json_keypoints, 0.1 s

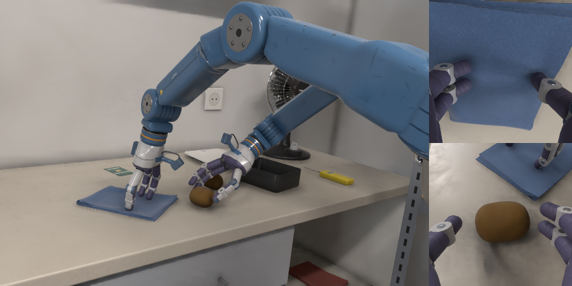R 660 126 40, 7 78 -62, 100 -9 -1, 88, tips 0 -53 146, 12 52 147, -12 52 147. L 725 279 20, 19 10 -98, -60 80 -3, 66, tips 0 43 145, 12 -40 146, -12 -41 146. Camera -111 730 372, 76 -61 -21, -61 -79 8
{"right": {"points": [652.1, 31.8, 114.5, 606.6, 130.8, 40.8, 713.7, 121.1, 40.1], "thumb": [0.0, -53.1, 145.8], "index": [11.5, 51.5, 146.6], "middle": [-11.5, 51.5, 146.6]}, "left": {"points": [703.1, 267.6, 137.1, 699.7, 313.9, 18.3, 751.2, 244.7, 21.2], "thumb": [0.0, 43.0, 145.4], "index": [11.5, -39.9, 146.4], "middle": [-11.5, -40.9, 146.2]}}

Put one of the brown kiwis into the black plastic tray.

{"right": {"points": [654.9, 45.2, 101.7, 608.7, 143.6, 27.5, 716.4, 134.4, 27.1], "index": [11.5, 52.5, 146.6], "middle": [-11.5, 52.5, 146.6]}, "left": {"points": [703.1, 269.3, 132.9, 699.2, 315.5, 13.8, 751.8, 245.0, 17.2], "thumb": [0.0, 45.0, 145.7], "index": [11.5, -40.3, 146.8], "middle": [-11.5, -41.2, 146.2]}}
